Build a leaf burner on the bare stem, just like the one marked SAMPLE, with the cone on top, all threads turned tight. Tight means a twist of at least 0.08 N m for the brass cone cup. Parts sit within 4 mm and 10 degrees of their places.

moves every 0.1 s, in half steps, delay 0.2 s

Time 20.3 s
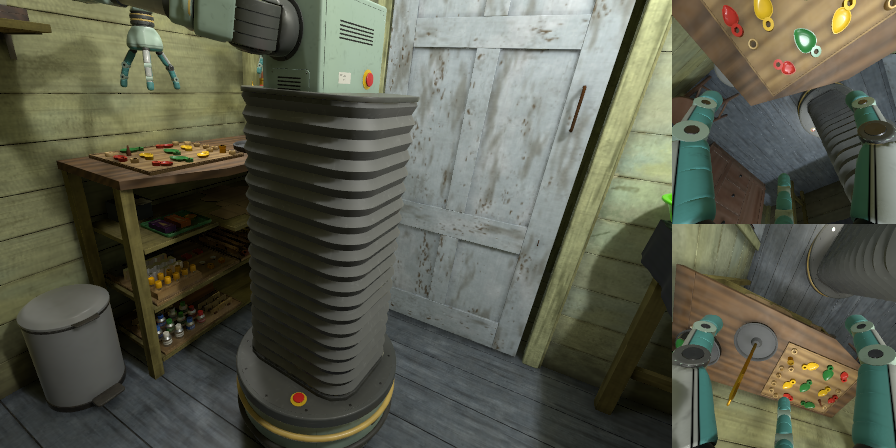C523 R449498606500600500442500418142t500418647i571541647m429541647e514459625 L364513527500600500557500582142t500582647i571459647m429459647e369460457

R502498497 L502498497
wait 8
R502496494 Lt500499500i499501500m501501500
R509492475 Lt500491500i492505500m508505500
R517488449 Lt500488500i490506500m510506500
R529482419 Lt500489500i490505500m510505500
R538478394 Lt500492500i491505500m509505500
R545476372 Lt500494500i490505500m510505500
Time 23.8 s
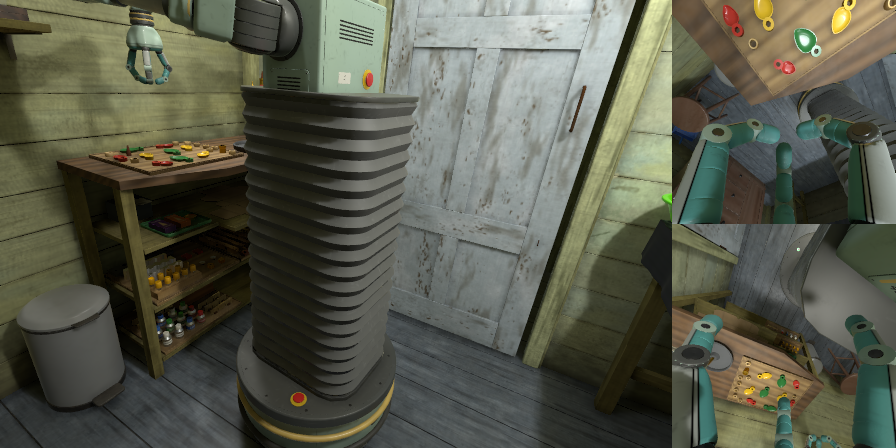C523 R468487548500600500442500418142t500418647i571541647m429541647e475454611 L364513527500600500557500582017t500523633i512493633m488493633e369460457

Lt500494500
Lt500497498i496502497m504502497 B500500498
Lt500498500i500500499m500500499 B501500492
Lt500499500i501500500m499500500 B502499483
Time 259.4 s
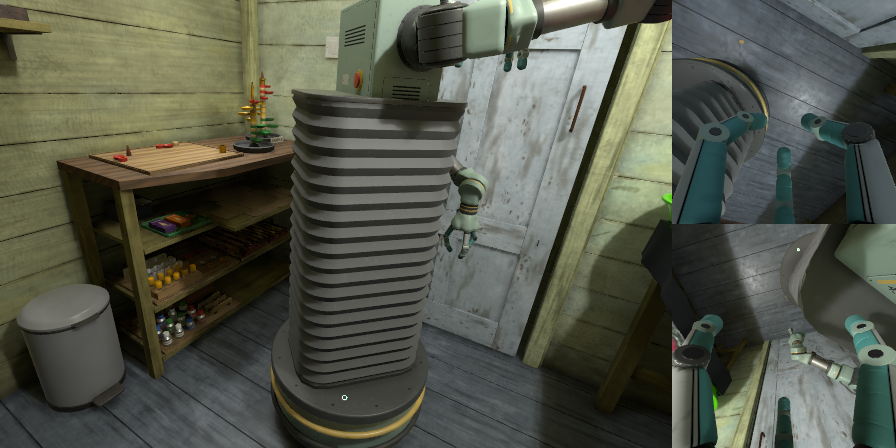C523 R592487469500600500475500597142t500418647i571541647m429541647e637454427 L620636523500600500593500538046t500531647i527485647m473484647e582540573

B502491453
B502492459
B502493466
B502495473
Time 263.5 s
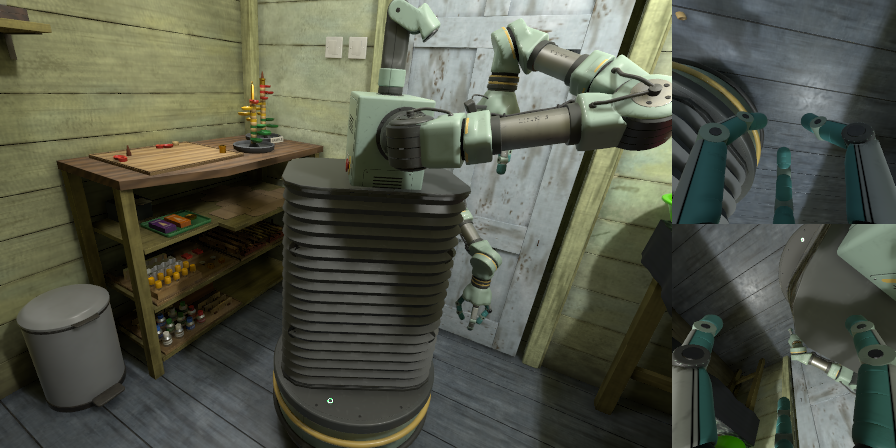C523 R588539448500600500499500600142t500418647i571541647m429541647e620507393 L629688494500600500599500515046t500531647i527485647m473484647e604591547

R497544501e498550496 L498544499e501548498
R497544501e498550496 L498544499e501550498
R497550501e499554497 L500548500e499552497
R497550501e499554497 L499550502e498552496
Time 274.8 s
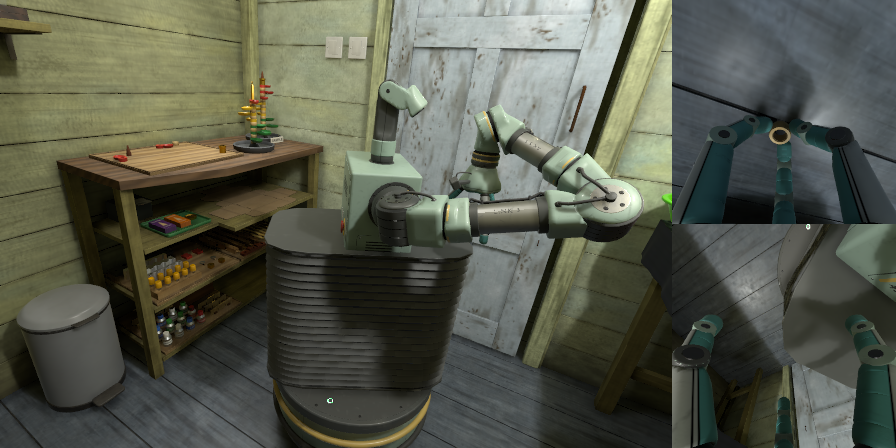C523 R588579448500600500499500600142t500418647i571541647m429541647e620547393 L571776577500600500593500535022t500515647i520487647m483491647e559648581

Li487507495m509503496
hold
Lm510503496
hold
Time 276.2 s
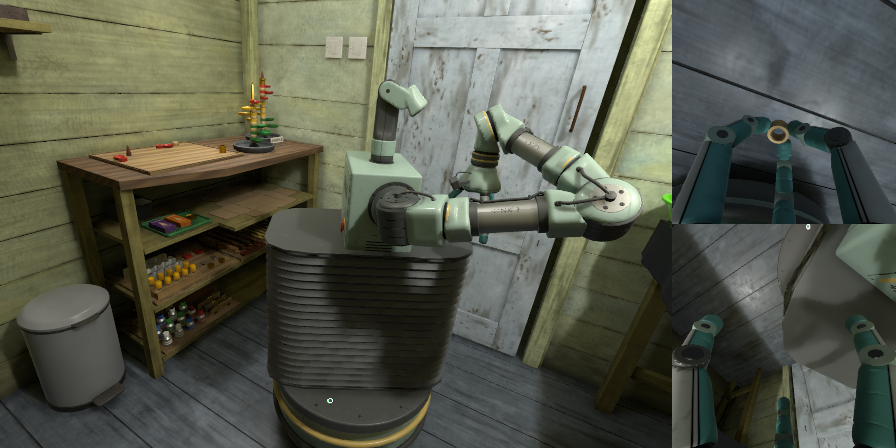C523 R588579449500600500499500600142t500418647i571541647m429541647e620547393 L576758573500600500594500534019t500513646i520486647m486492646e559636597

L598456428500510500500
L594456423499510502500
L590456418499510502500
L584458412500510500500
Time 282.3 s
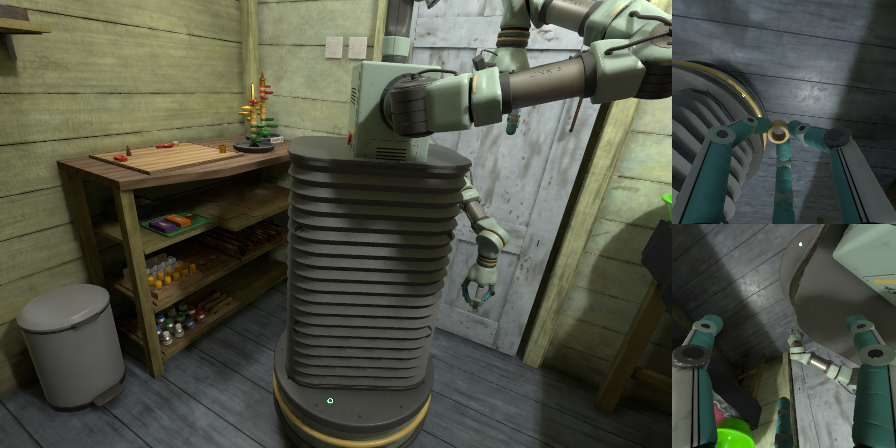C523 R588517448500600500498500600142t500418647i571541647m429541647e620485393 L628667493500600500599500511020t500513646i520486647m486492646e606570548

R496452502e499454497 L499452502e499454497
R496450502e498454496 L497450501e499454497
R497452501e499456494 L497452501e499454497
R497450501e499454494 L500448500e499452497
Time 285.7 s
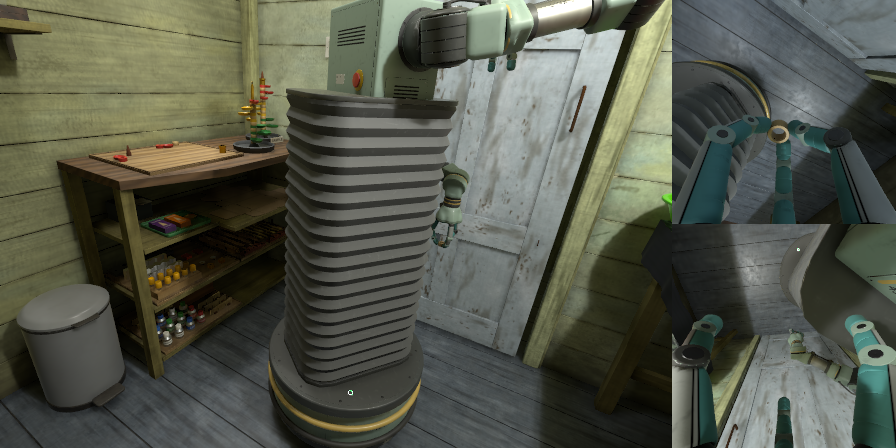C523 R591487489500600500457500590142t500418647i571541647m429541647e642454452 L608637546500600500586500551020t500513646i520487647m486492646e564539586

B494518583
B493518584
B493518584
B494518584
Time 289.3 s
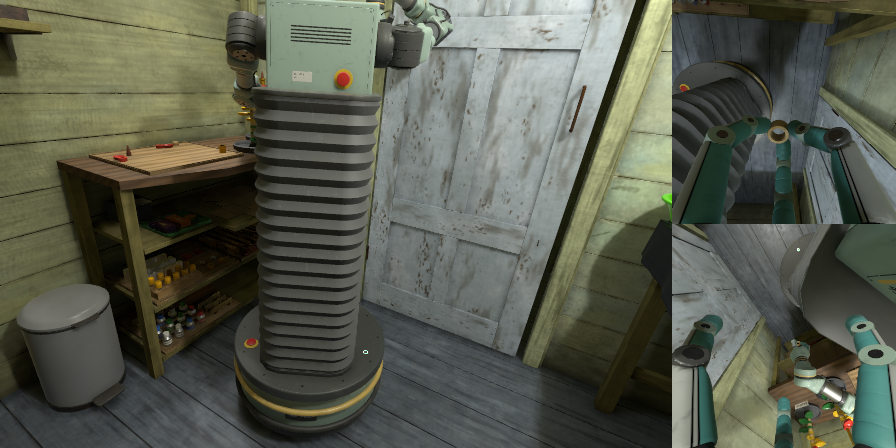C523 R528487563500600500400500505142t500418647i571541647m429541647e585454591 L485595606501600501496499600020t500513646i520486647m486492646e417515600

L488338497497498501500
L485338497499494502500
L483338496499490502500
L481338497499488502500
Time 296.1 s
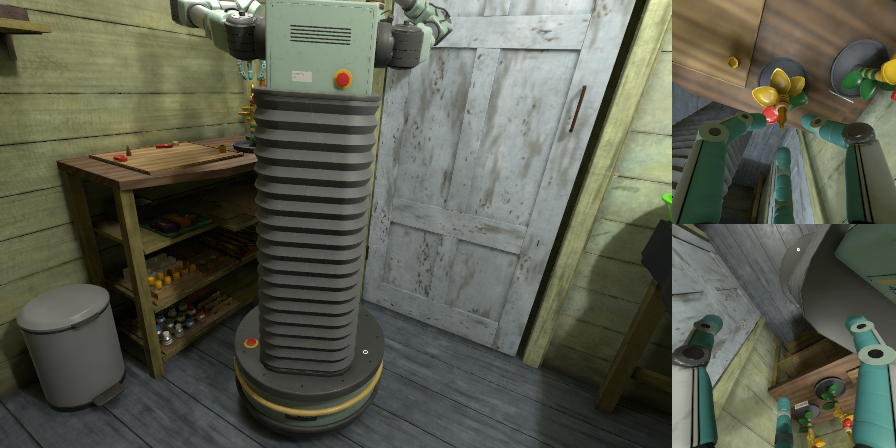C523 R528487563500600500400500505142t500418647i571541647m429541647e585454591 L413502638499600500465500594046t500531647i527484647m473484646e374455581

L374502451500456500500
L374524451500440500500
L382544454500430500500
L393558459500426500500
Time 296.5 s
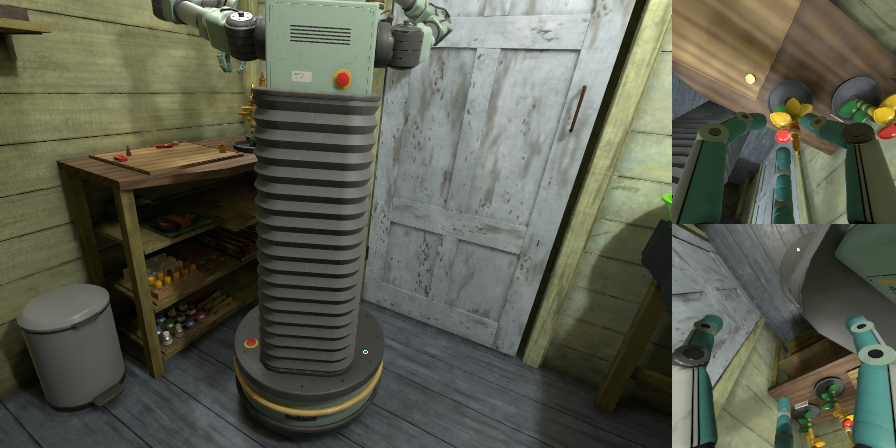C523 R527487563500600500400500505142t500418647i571541647m429541647e585454591 L396498632500600500452500588046t500531647i527484647m473484646e365454570

L401570462499426502500
L406578465499426502500
L409586467500426500500
L414590468500424500500
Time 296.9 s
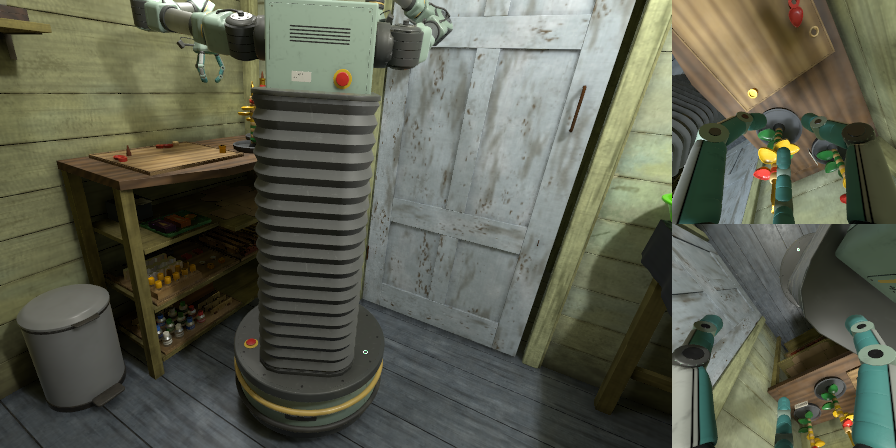C523 R527487563500600500400500505142t500418647i571541647m429541647e585454591 L375509625500600500418500557046t500531647i527484647m473484646e355463558

L415590469500424500500
L417590470502424501500
L415592469502426501500
L415592469502426501500
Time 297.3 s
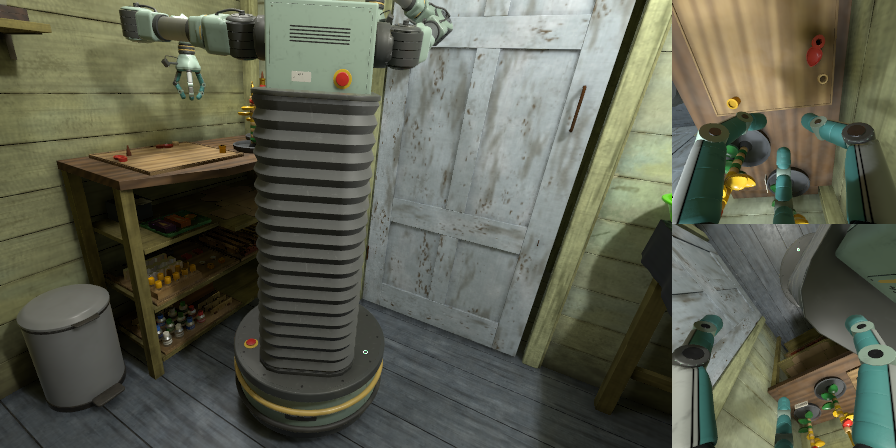C523 R527487563500600500400500505142t500418647i571541647m429541647e585454591 L356528619501600499400501506046t500531647i527484647m473484646e350472549

L415592469502426501500
L415592469500434500500
L419588471500446500500
L428578472502464501500
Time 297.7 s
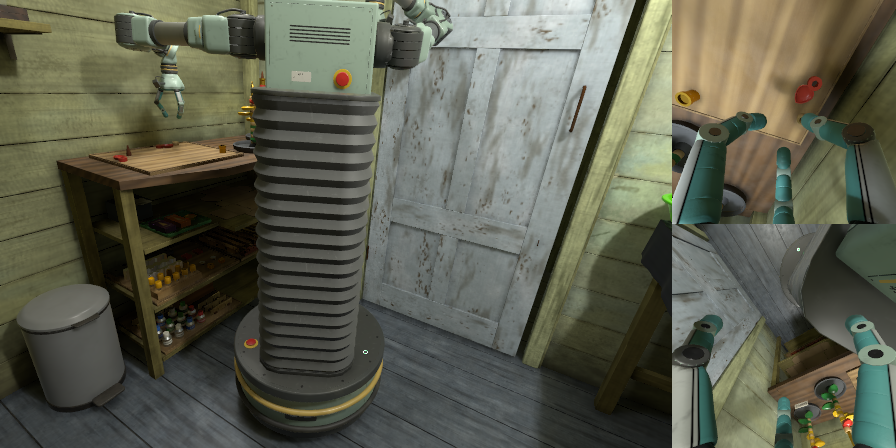C523 R527487563500600500400500505142t500418647i571541647m429541647e585454591 L340546613501600500408500460046t500531647i527484647m473484646e348478544

L439564477501480503500
L459542483501490503500
L479520491
hold
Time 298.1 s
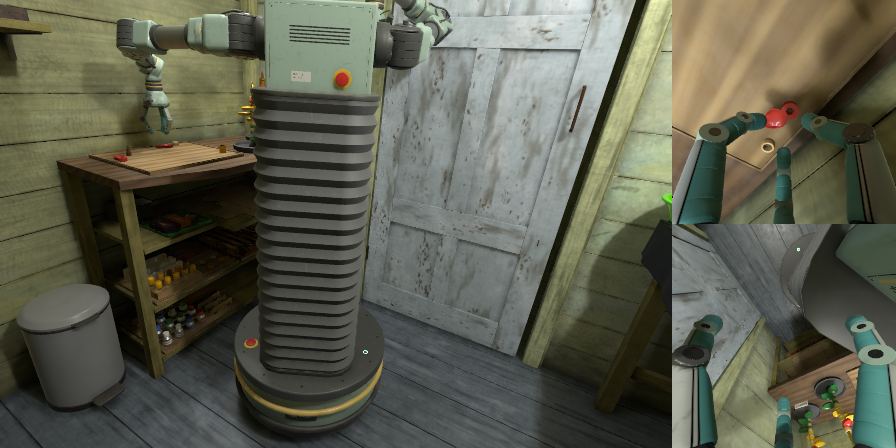C523 R527487563500600500400500505142t500418647i571541647m429541647e585455591 L326561609500600500419500441046t500531647i527484647m473484646e349482544

hold
hold
hold
L503512495
L504528493500502500500
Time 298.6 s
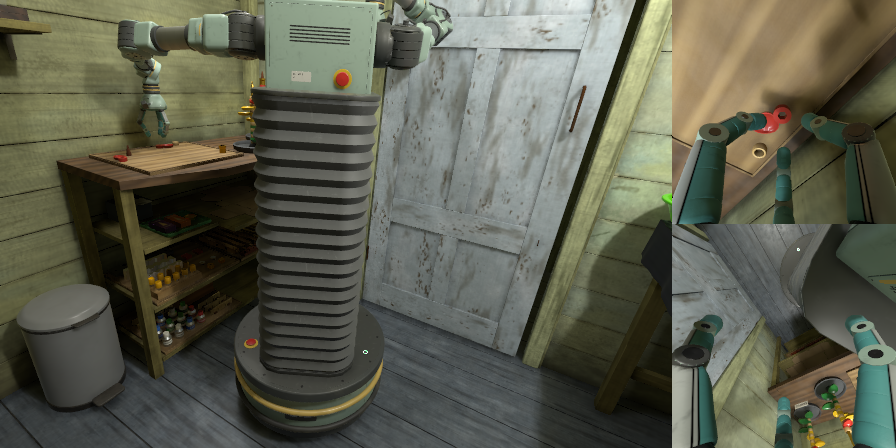C523 R527487563500600500400500505142t500418647i571541647m429541647e586455591 L324562608500600500420500440046t500531647i527484647m473484646e349483545

L504540493
L503542495
L502536497
L501528498
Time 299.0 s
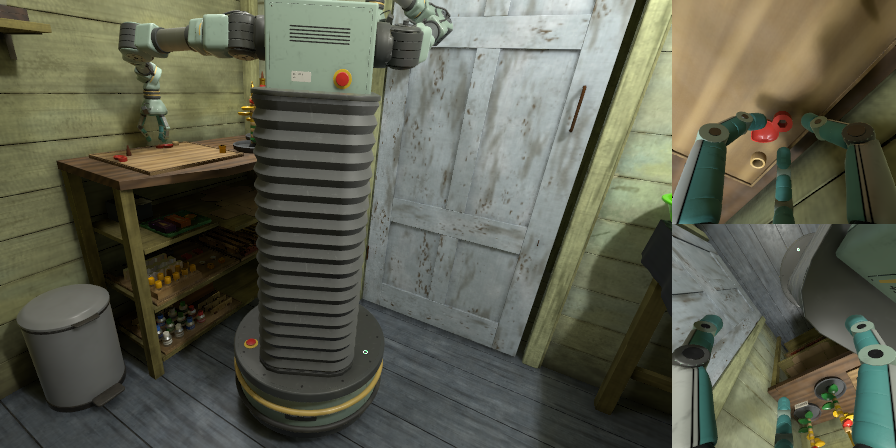C523 R527487563500600500400500505142t500418647i571541647m429541647e585455591 L325568608500600500420500441046t500531647i527484647m473484646e349484545

L501514498
hold
hold
hold
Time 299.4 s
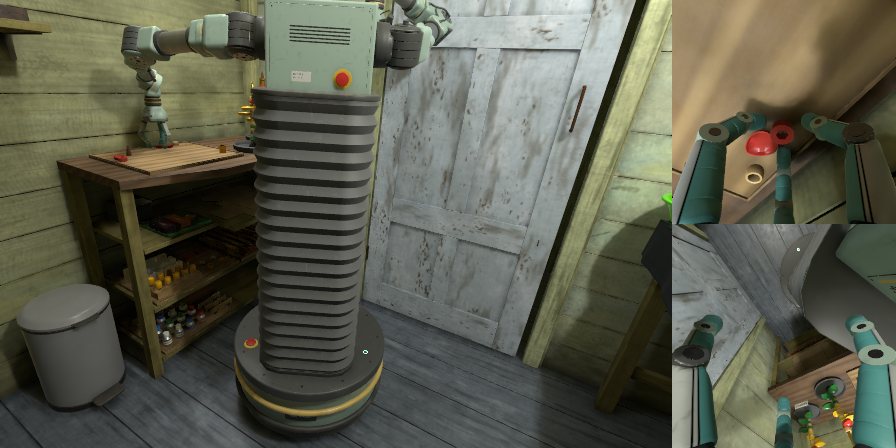C523 R527487563500600500400500505142t500418647i571541647m429541647e585455591 L324573608500600500420500441046t500531647i527484647m473484646e350487547

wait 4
Lt500495500i496503500m504503500
hold
L504496498t500495500i495503500
Lt500495500i495503500m504502500
Lt500495500i495503500m504502500
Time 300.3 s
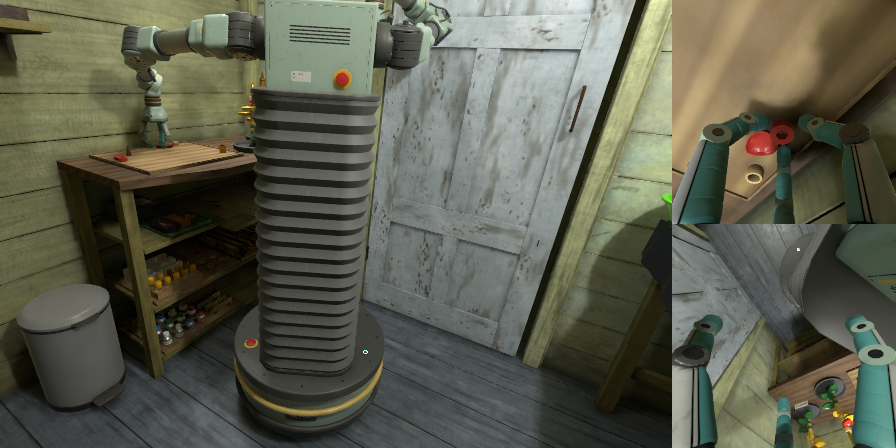C523 R527487563500600500400500505142t500418647i571541647m429541647e585455591 L324573608500600500420500441038t500527647i524486647m476486646e350487547

Lt500495500i495503500m504502500
Lt500495500i495503500m504502500
Lt500495500i495503500m504502500
Lt500495500i495503500m504502500
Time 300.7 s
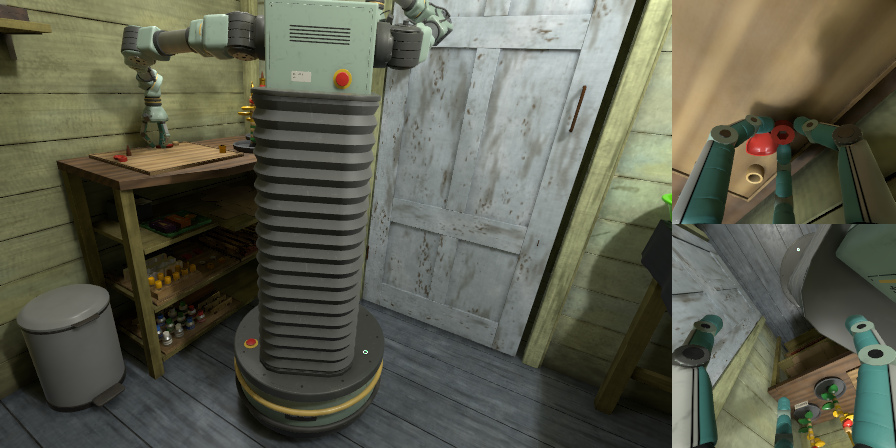C523 R527487563500600500400500505142t500418647i571541647m429541647e585455591 L325573608500600500420500441029t500522647i519489647m480488646e350487547

L501496498t500495500i499500499m501500500
Lt500498499i496502498m503502499
Lt500496498i492505496m507504497
Lt500493496i487508494m512507494
Lt500492496i487507493m512507494
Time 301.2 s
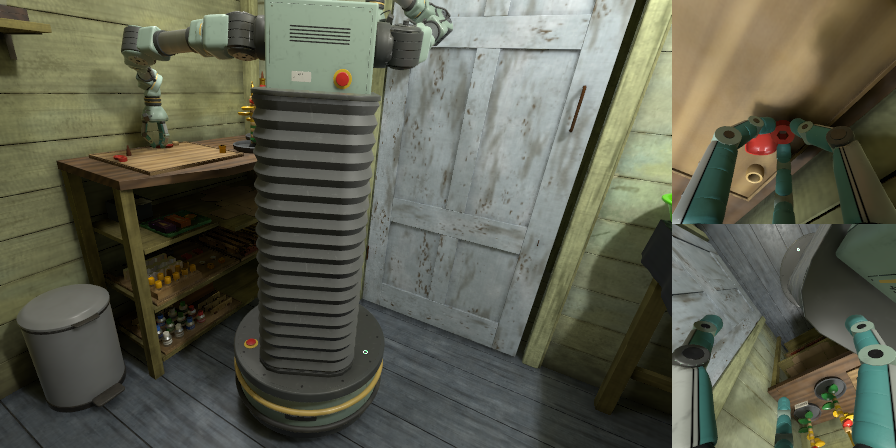C523 R527487563500600500400500505142t500418647i571541647m429541647e585455591 L325573608500600500420500441022t500517647i517490648m481489647e350487547

hold
hold
L502476497i488506494
L504452498
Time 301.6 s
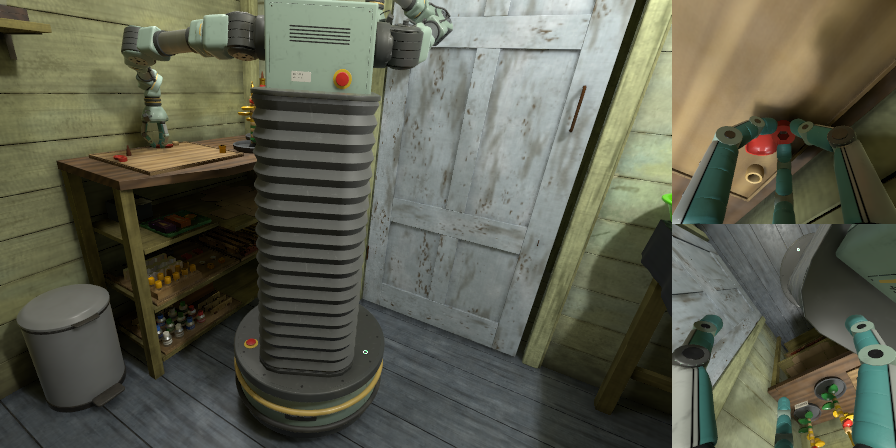C523 R527487563500600500400500505142t500418647i571541647m429541647e585454591 L325573608500600500420500441020t500516646i515492647m482490646e350487547

L507424500
L519406503500502500500
L544392512500506500500
L568384520500510500500
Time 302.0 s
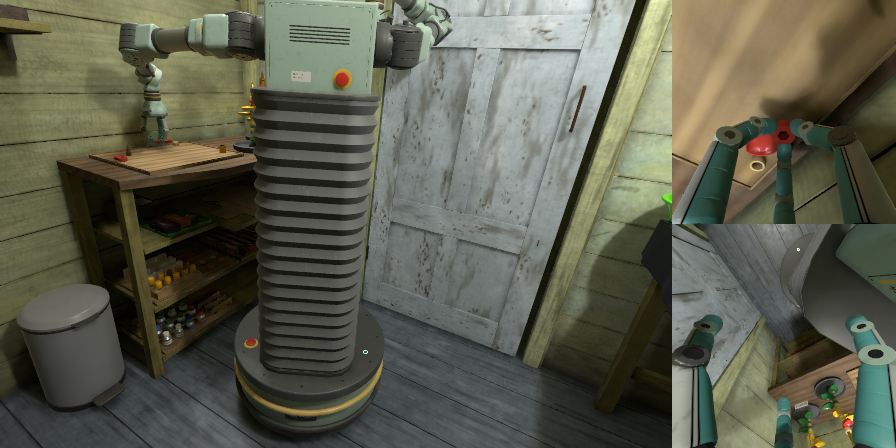C523 R527487563500600500400500505142t500418647i571541647m429541647e585455591 L325569608500600500420500441020t500516646i515492647m482490646e349484545

Re498500499 L590382527500516500500e501468503
L599384531500522500500
L605384533498526499500
L603386532498526499500
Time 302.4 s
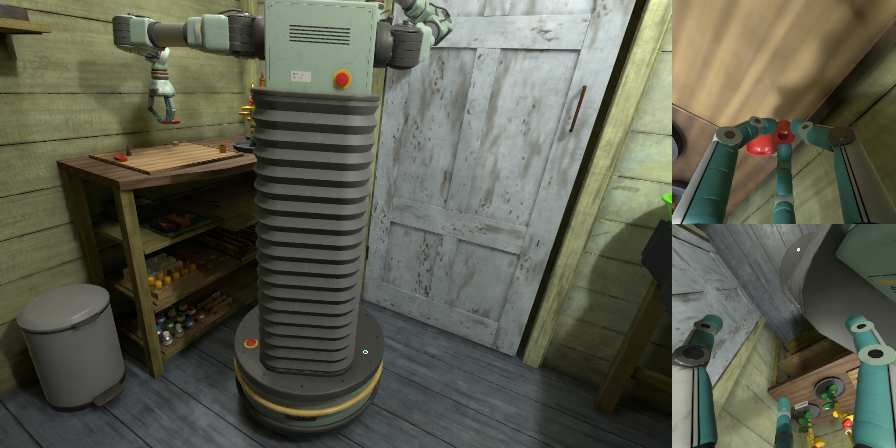C523 R527487563500600500400500505142t500418647i571541647m429541647e586455591 L335547611500600500416500445020t500516646i515491647m482490646e348479542

L603386532498526499500
L603386532500526500500
L606386531500528500500
L608388532498528499500
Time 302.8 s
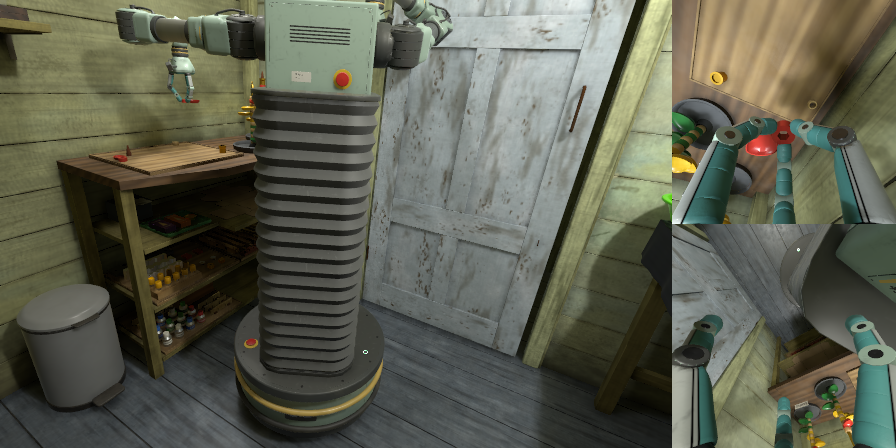C523 R527487563500600500400500505142t500418647i571541647m429541647e585455591 L352528617500600500409500458020t500516646i515491647m482490646e350473547

L614396534498526499500
L619408537498526499500
L630426539500526500500m512505494
L636446541500524500500
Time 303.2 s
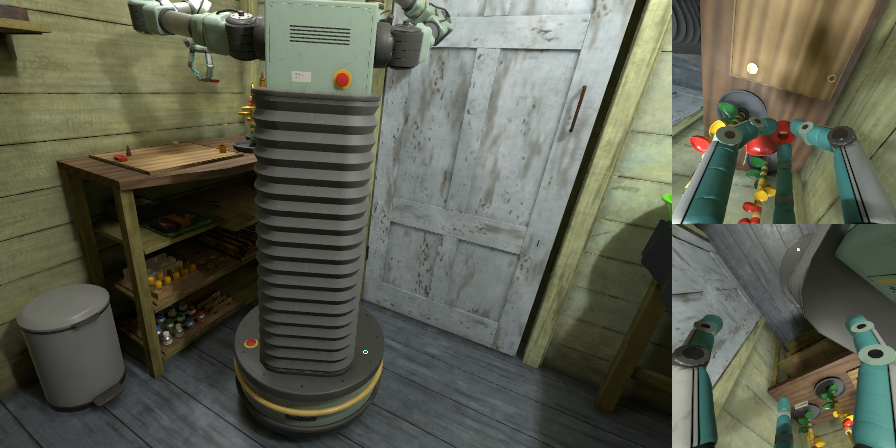C523 R527487563500600500400500505142t500418647i571541647m429541647e585455591 L371508623500600500403500475020t500516646i515491647m482490646e355464558

L636468541500520500500
L625484539500514500500
L606494531500510500500
L583496523e549490549
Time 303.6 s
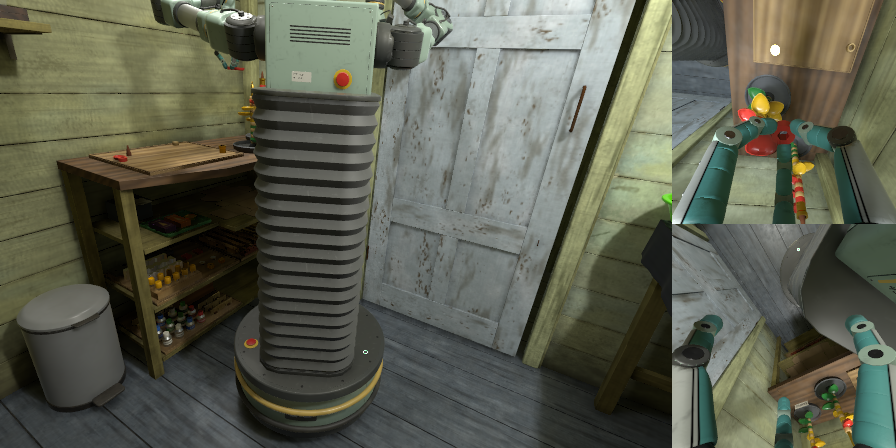C523 R527487563500600500400500505142t500418647i571541647m429541647e585454591 L395496631499600500400499490020t500516646i515491647m483490646e366456573

L549496513501502498500e531494530
L521496504e516496515
hold
hold
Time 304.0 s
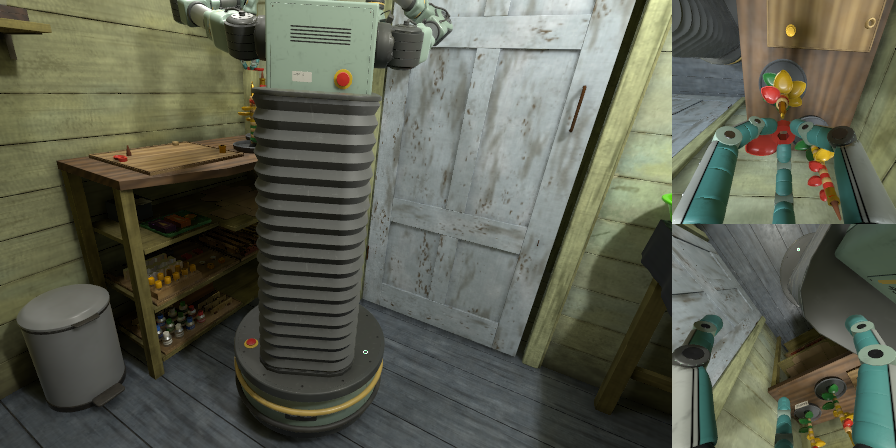C523 R528487563500600500400500505142t500418647i571541647m429541647e585454591 L415495637499600499400499496020t500516646i515491647m483490646e375454582

hold
hold
hold
L502498497
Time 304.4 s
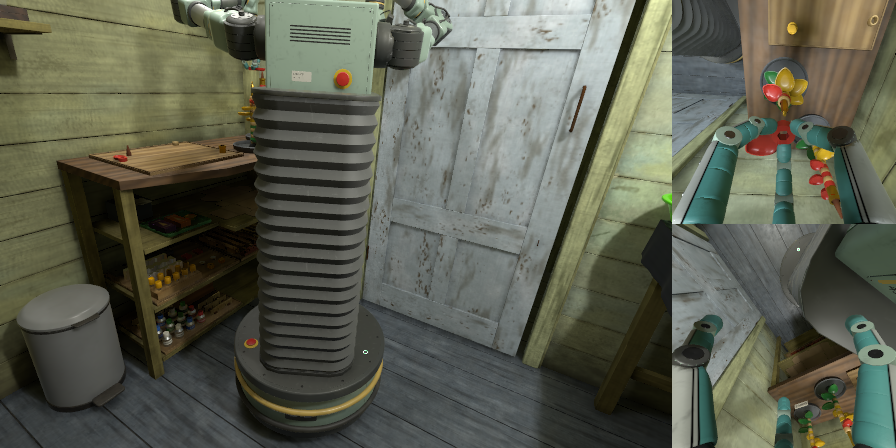C523 R527487563500600500400500505142t500418647i571541647m429541647e585454592 L415495637500600499400500496020t500516646i515491647m483490646e375454582

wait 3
L500504493500498500500
L498512489
L499518490500498500500
L500522493
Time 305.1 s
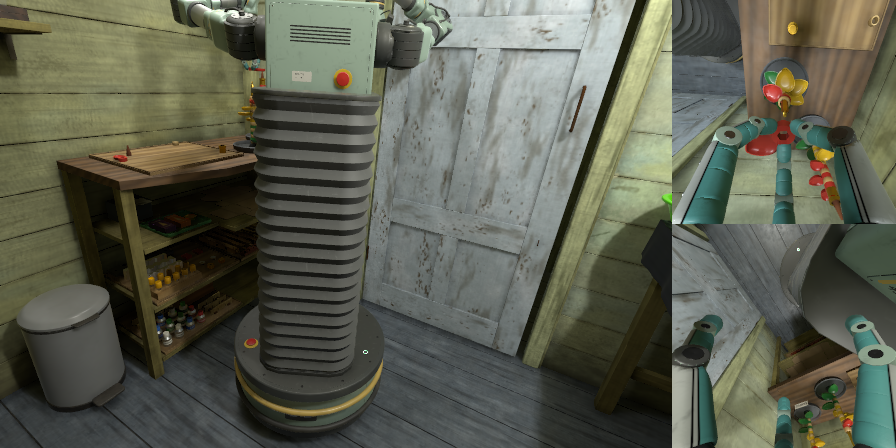C523 R527487563500600500400500505142t500418647i571541647m429541647e585454591 L415495637500600499400500495020t500516646i515491647m483490646e375454582

L502532497
L501544498
L502552497
L501554498
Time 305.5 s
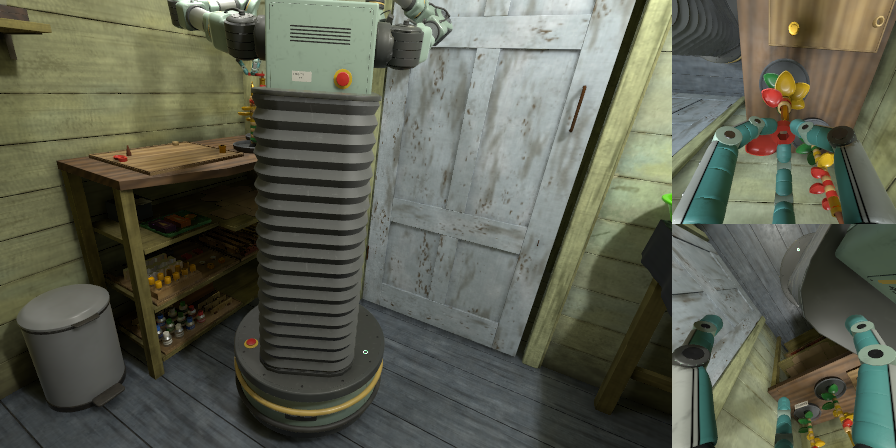C523 R527487563500600500400500505142t500418647i571541647m429541647e585454591 L414501636500600499400500495020t500516646i515491647m483490646e373457581

L502554497
L501554496
L502548494
L503540492
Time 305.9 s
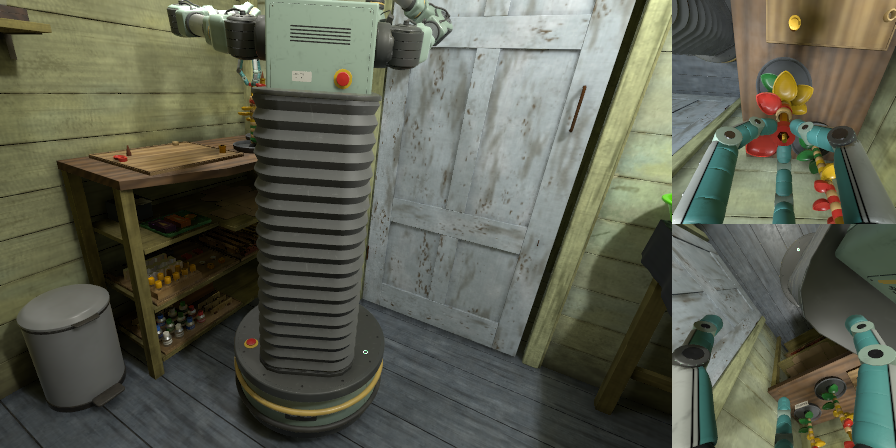C523 R527487564500600500400500505142t500418647i571541647m429541647e585454591 L414511637500600500400500495020t500516646i515491647m482490646e372464582

L503526492
L503516492i490506495m513505495
L502508494
hold
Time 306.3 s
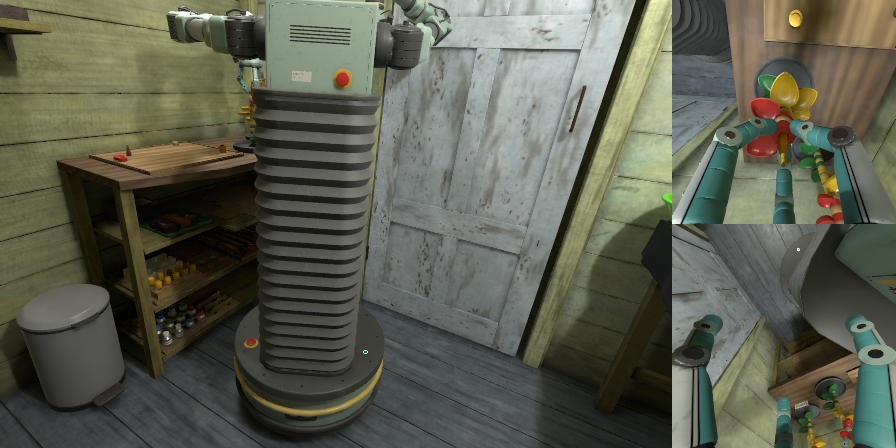C523 R527487563500600500400500505142t500418647i571541647m429541647e585454592 L414518637500600500400500495020t500516646i515491646m482490646e371468582

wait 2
Lt500496499i495503498m507503498
Lt500501500i499500500m501500500
Lt500502500i501499500m499499500
L503498492t500503500i503499500m498499500
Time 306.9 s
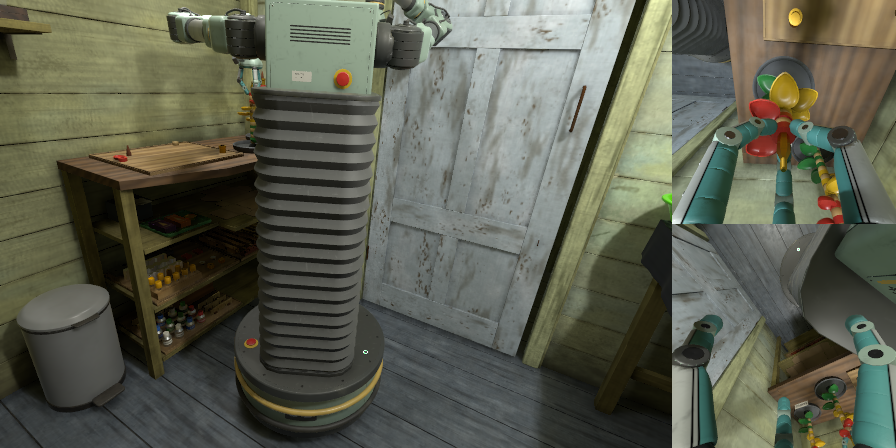C523 R527487563500600500400500505142t500418647i571541647m429541647e585454592 L414519637500600500400500495020t500516646i515491646m482490646e371469581

Lt500503500i504498500m498498500
Lt500506500i507496500m497497499
Lt500506500m497497499
Li504498500m497497499
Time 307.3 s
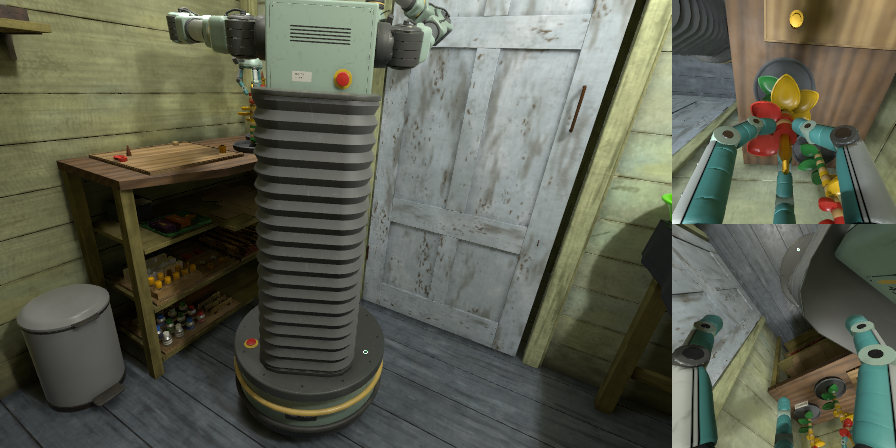C523 R527487563500600500400500505142t500418647i571541647m429541647e585454592 L414519636500600500400500495027t500520646i517490647m477488647e371469581

Lm498498500
Lm500499500
L501482498m501501500
L502458497m503502500
